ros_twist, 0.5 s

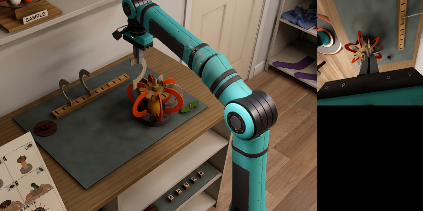R 702 21 292, 0 -2 -100, 99 16 0, 3. Base. Camera -365 741 1176, 60 -46 -65, -59 -81 3

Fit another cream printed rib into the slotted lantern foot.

twist: {linear: {x: -0.164, y: -0.096, z: 0.025}, angular: {x: -0.11, y: 0.02, z: -1.09}}
gripper: {position: 0.000}
cmd_vel: {linear: {x: 0.000, y: 0.000}, angular: {z: 0.000}}
